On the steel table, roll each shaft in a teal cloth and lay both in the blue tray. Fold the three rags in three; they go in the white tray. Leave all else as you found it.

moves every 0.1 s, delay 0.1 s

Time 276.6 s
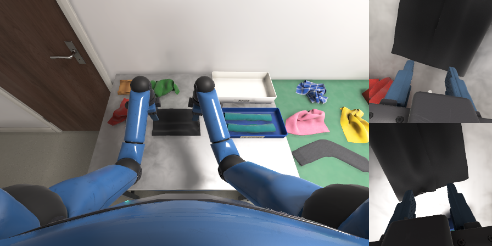C560 R513679363491599508512493599050e541644285 L462679363508599508513507401050e450645282 E500560

R497516503496494496500 L505516502496505504500
R496521505495493495500 L507522503495507505500
R495524506495493494500 L507524504495507505500
R496523504496495496500 L507523503496505503500
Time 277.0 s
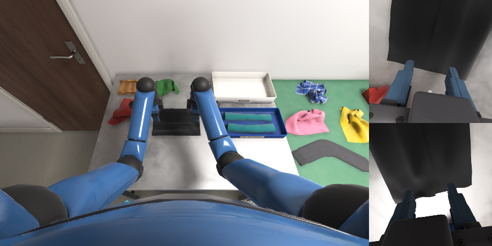C560 R512685364496600502504498600050e539641289 L464685364503600503507502400050e452644285 E500560

R498520502498497498500 L505520501498502501500
R499515500499499500500 L502516500499501500500
R499511499 L501511500
R500508500 L501507500500500500500
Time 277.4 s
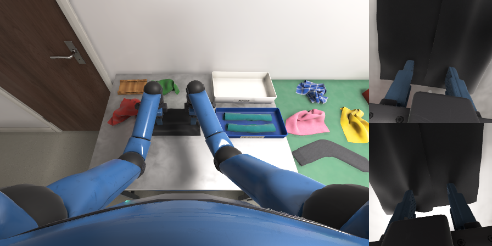C561 R510694365500600498498502600050e537639291 L466695365500600498501498400050e453643287 E500560

R500505500 L501505500
R500503500 L500503500
R500502500 L500502500
R500501500
